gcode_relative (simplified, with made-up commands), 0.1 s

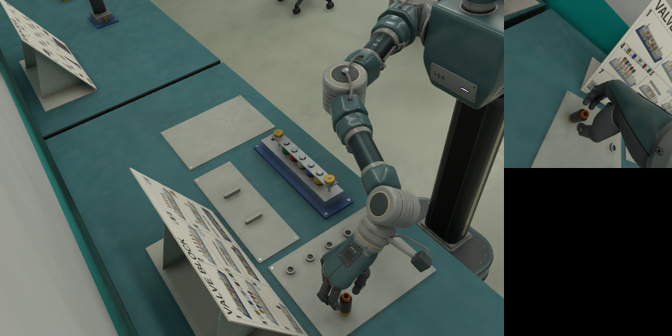R 623 239 876, -1 0 -100, 100 -9 -1, 35, tips 15 22 124, 23 73 125, 6 72 125, -10 41 66, -21 39 59. Base. Camera 957 577 1733, -31 -63 -71, -84 54 -11

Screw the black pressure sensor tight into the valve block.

G91 G1 X0.0 Y0.3 Z-2.2 A0.0 B0.0 C0.0 S27.5
M100 (thumb) 0.0 1.2 0.0
M100 (index) 0.0 -0.9 0.0
